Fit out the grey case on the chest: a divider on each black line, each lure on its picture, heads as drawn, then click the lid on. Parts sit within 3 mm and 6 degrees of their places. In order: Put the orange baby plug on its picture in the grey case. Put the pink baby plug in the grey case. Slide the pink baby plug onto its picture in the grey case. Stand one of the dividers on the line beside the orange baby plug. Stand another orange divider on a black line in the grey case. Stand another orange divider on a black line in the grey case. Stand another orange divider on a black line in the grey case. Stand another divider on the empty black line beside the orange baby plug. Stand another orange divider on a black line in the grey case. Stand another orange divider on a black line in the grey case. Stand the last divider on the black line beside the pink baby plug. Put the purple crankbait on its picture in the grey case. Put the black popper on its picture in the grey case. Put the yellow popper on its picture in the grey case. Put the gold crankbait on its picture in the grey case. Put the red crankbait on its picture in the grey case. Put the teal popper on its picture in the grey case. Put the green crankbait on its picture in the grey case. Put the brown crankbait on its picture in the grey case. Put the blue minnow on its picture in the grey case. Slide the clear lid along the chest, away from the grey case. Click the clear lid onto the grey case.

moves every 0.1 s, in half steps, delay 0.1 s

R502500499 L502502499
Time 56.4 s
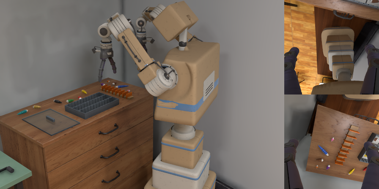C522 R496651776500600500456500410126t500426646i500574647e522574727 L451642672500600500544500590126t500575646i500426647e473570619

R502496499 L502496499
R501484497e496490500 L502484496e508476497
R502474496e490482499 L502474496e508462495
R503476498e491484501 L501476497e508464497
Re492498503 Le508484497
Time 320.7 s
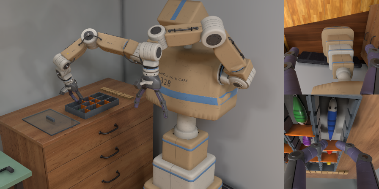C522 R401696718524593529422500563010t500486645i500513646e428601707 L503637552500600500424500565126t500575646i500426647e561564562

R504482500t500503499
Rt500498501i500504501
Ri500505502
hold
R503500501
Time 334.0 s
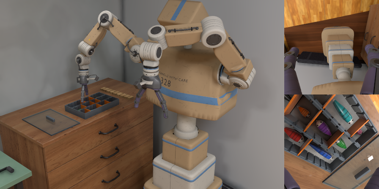C522 R414693714503598481517481403126t500399626i500602629e450580726 L504637552500600500424500565126t500575646i500426647e561564563

R535498549501424502500
R536500546500424500500
R539500547500422500500
R539500544500422500500
R542500544502420499500
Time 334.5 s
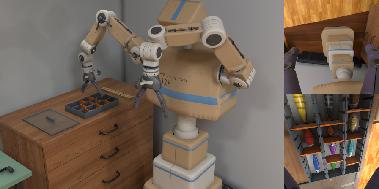C522 R425693728516598489581481445126t500399626i500602629e447577720 L504637552500600500424500565126t500575646i500426647e561564563

R541502543502422499500
R543504542500424500500
R543506539498424501500
R544506541500422500500
R544506541501422502500
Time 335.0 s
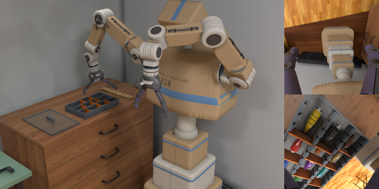C522 R436694739519598502597481514126t500399626i500602629e445576715 L504637552500600500424500565126t500575646i500426647e561564563

R545506538500422500500
R543506534500428500500
R539508532500434500500
R532512525500450500500
R523512518502464499500
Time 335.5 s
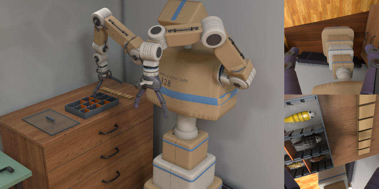C522 R446696749514598513570481569126t500399626i500602629e443577714 L504637552500600500424500565126t500575646i500426647e561564563

R515508509500480500500
hold
R503502501501500502500
hold
hold
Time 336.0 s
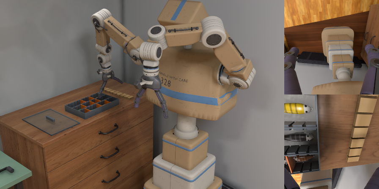C522 R448697750512598515564481575126t500399626i500602629e443577714 L504637552500600500424500565126t500575646i500426647e561564563

R500516500
R500530500
R499532498
R498528497
R501520497
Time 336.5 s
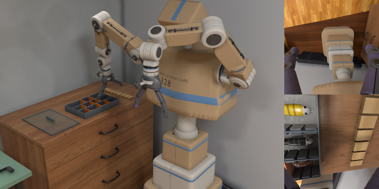C522 R447702750513598514564481575126t500399626i500602629e441582717 L504637552500600500424500565126t500575646i500426647e561564563

R502514499
R503508501
R505504504
hold
R505500504
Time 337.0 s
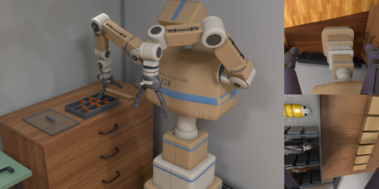C522 R447705750513598515564481574126t500399626i500602629e441584718 L504637552500600500424500565126t500575646i500426647e561564563

R504494502
R503484501
R503466501
R503456501
R504468500
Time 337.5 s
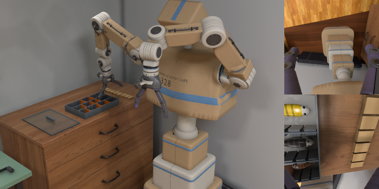C522 R447699750512598515564481574126t500399626i500602629e443579715 L504637552500600500424500565126t500575646i500426647e561564563

hold
hold
hold
R533496489
R562494478
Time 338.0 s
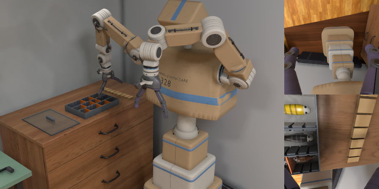C522 R448697750512598515564481575126t500399626i500602629e444577714 L503637552500600500424500565126t500575646i500426647e561564563

R569500475
R560506479
R538506486
hold
hold
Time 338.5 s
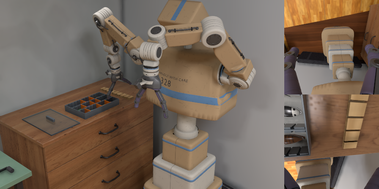C522 R462696745512598515564481575126t500399626i500602629e445576715 L504637552500600500424500565126t500575646i500426647e561564563

hold
R504516500
R504532500
R502530499
R500520496
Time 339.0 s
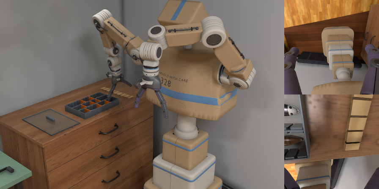C522 R462701745513598514564481574126t500399626i500602629e443580718 L504637552500600500424500565126t500575646i500426647e561564563

R500514496
R502512499
R504508502
R505504504
R509502506
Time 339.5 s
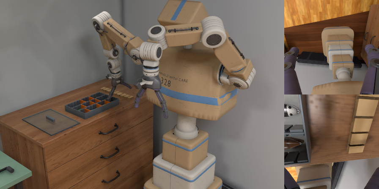C522 R462703744512598514564482575126t500398626i500602629e443582719 L504637552500600500424500565126t500575646i500426647e561564563

R509502506
R506496506
R505488504
R504474500e501478478
R503464501
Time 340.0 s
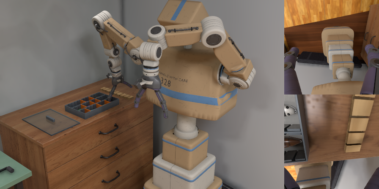C522 R463699745512598515564481575126t500399626i500602629e443579717 L504637552500600500424500565126t500575646i500426647e561564563

R503474501
hold
hold
hold
R495496496499518503500
R486490490501536506500
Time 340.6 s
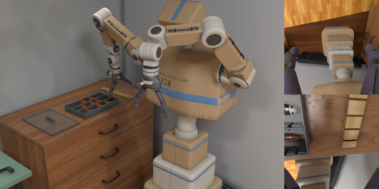C522 R463696745513598514565481573126t500399626i500602629e444576715 L504637552500600500424500565126t500575646i500426647e561564563

R479488485505552508500
R473490484507564507500
R469490481508570509500
R467490478511574510500
R467490478511576507500
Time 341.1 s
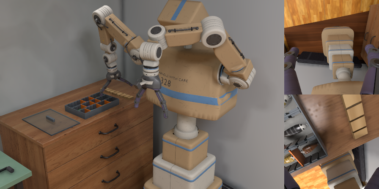C522 R455693740513598513595484526126t500399626i500602629e445571710 L504637552500600500424500565126t500575646i500426647e561564563

R466490479513578506500
R466490479514576503500
R467492478513574501500
R465494477514576500500e490502480
R466494479513578499500e489506486
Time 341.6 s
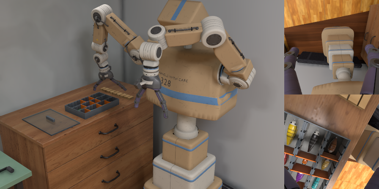C522 R445690734520597514588489455126t500399626i500602629e444570705 L504637552500600500424500565126t500575646i500426647e561564563

R466494479512576497500
R466496479511576495500
R466496479511576491500
R467498481508574490500
R465498482508576490500
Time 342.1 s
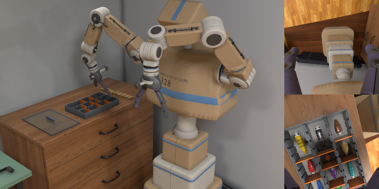C522 R435688728534594506535494407126t500399626i500602629e441575707 L504637552500600500424500565126t500575646i500426647e561564562

R465498482507574489500
R467500481504574488500
R469500481501572487500
R472502485500570488500
R475502487498562489500
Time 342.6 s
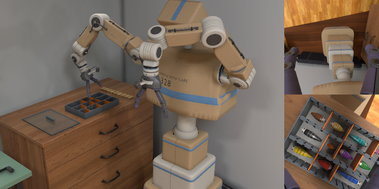C522 R426688723541589483466498406126t500399626i500602629e441584718 L504637552500600500424500565126t500575646i500426647e561564562

R481504488499550491500
R487506491499536494500
R495506496499518498500
R499504498500506500500
hold
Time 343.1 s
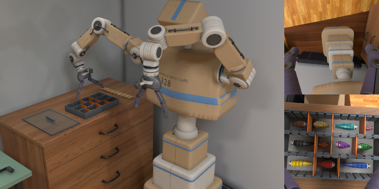C522 R421689720538587468435500424126t500399626i500602629e442589723 L504637552500600500424500565126t500575646i500426647e561564562

R503500501
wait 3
R503500501
hold
hold
Rt500501501i500499501
Rt500507507i500492506
Rt500515513i500482513
Rt500516514i500477515
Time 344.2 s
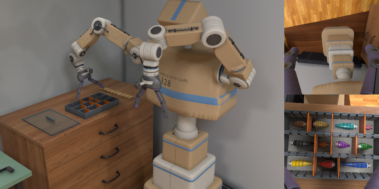C522 R421689720538587468435500424126t500405632i500596634e442589723 L504637552500600500424500565126t500575646i500426647e561564562

Rt500520513i500478512
hold
hold
hold
Rt500502501
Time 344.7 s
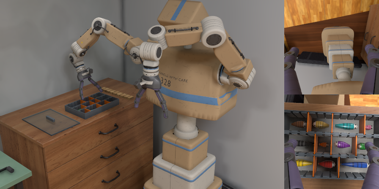C522 R421689720538587468435500424126t500425646i500574646e442589723 L504637552500600500424500565126t500575646i500426647e561564562

B503501500
B511504500
R502500499 B522508500
B530511500
B532511500
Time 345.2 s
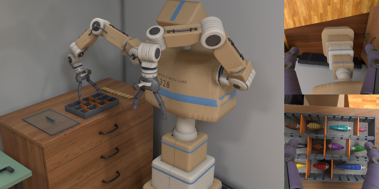C522 R418688711538587468435500424126t500426646i500574646e439589715 L501637543500600500424500565126t500575646i500426647e558564554

B529510500
B521507500
B509503500
hold
hold
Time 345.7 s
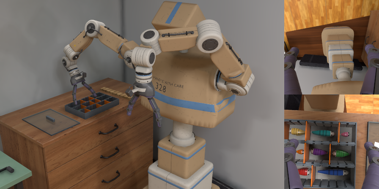C522 R415688703538587468435500424126t500426646i500574646e435589706 L497637535500600500424500565126t500575646i500426647e555564545

hold
hold
hold
hold
R484496486503500505500t500512500i500487501
R464492473509500511500
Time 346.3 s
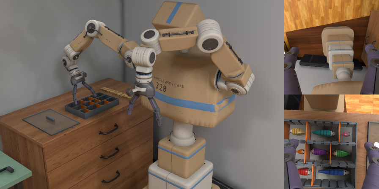C522 R413688702537588469435500424126t500428647i500572647e435589706 L497637535500600500424500565126t500575646i500426647e555564545

R445496461512500516500t500511500i500488500
R431502451514502519500t500507499i500490499
R423506445517502520500t500506500i500490500
R418510441519502523500t500505500i500489500
R415514440519502523500t500506500i500488500
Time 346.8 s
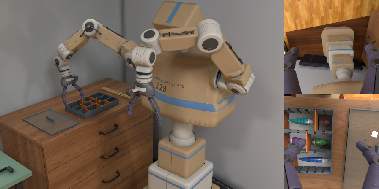C522 R393689689521596483435501424093t500443646i500553647e430589697 L497637535500600500424500565126t500575646i500426647e555564545

R415516440518500524500t500507500i500489500
R421520446517500523500t500508500i500488500
R428520449516502521500t500508500i500488500
R443522458512502519500t500508500i500488500
R460522471509500514500t500508500i500488500
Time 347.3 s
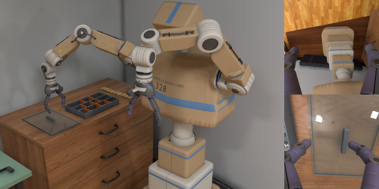C522 R373694676505600497434501425067t500453646i500537647e421594681 L497637535500600500424500565126t500575646i500426647e555564545

R479514485t500508500i500488500
Rt500511500i500493500
R503500501499500503500t500512500i500494500
Rt500512500i500496500
Rt500502499i500497499
